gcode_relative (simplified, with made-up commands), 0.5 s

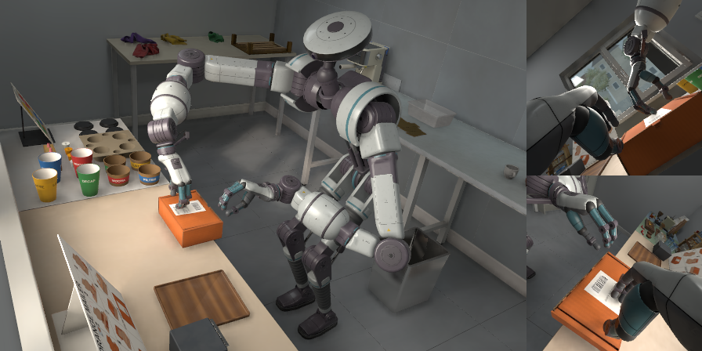R 708 -55 846, 1 -13 -99, -7 99 -13, 49, tips 21 24 153, 30 93 155, 6 93 155. L 581 86 856, 82 4 -57, -57 4 -82, 26, tips 22 -35 153, 29 -81 154, 6 -81 154. Base. Camera 1297 1310 1784, -50 -72 -48, -85 52 11

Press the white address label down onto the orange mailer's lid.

T1 G91 G1 X4.0 Y1.4 Z24.1 A0.1 B-0.1 C-0.7 S48.8
T1 M100 (index) 0.1 -4.0 -1.0
T1 M100 (middle) 0.0 -1.8 -1.2
T2 G91 G1 X-10.3 Y-72.2 Z-58.3 A-2.4 B2.6 C0.2 S25.7
